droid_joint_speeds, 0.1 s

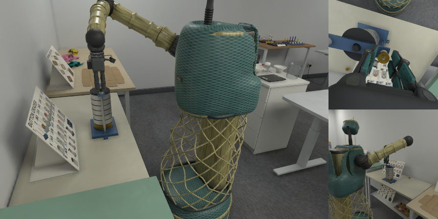R joints 122 38 65 120 111 75 -96, 608 -78 288, -1 0 -100, 19 98 0, 38. Torso joints 630. Base. Camera 812 995 698, -42 -79 -45, -89 45 4

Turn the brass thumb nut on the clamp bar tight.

[0.00, 0.00, 0.00, 0.01, 0.00, 0.00, 0.03, 1.00, 0.000, 0.000, 0.000, 0.00]
